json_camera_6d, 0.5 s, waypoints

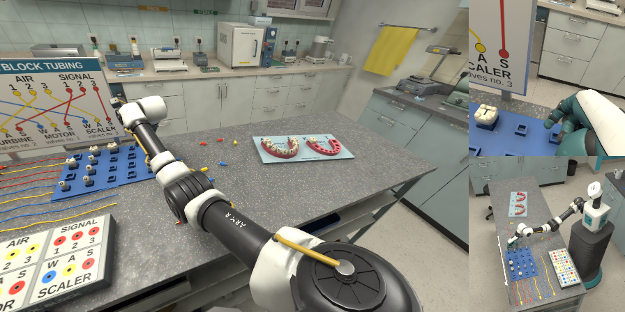R -381 -67 720, -46 75 47, -26 -62 74, 29, tips 15 17 124, 16 77 125, 7 43 74, -10 40 66, -21 39 59. Base. Head -46 35. Camera 1385, 7 -77 -63
{"arm": {"position": [-0.381, -0.067, 0.720], "rotation": [-0.846, -0.220, -0.486, -0.261, -0.624, 0.736], "gripper": 0.029, "thumb": [0.015, 0.017, 0.124], "index": [0.016, 0.077, 0.125], "middle": [0.007, 0.043, 0.074], "ring": [-0.010, 0.040, 0.066], "little": [-0.021, 0.039, 0.059]}, "base": [0.000, 0.000, 0.000], "head": [-0.799, 0.618]}

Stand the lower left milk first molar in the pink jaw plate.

{"arm": {"position": [-0.387, -0.064, 0.718], "rotation": [-0.843, -0.218, -0.492, -0.268, -0.623, 0.735], "gripper": 0.029, "thumb": [0.015, 0.016, 0.124], "index": [0.016, 0.077, 0.125], "middle": [0.007, 0.044, 0.073], "ring": [-0.010, 0.040, 0.066], "little": [-0.021, 0.039, 0.059]}, "base": [0.000, 0.000, 0.000], "head": [-0.799, 0.618]}
